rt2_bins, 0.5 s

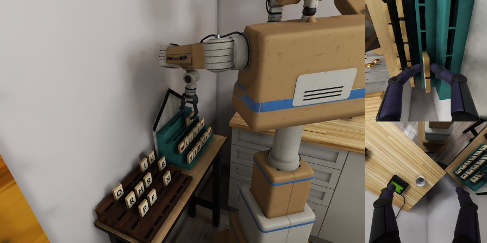R 397 -101 1304, 0 0 -100, 0 100 0, 126, tips 0 -74 146, 0 74 147. L 442 316 983, 8 10 -99, 61 78 12, 17, tips 0 17 146, 0 -17 147. Base. Camera -705 515 1646, 85 -12 -51, -18 -98 -6

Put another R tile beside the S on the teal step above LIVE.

0 128 128 128 128 128 128 0 128 128 128 128 128 128 106 144 147 128 128 128 212 128 129 128 128 127 128 128 128 128
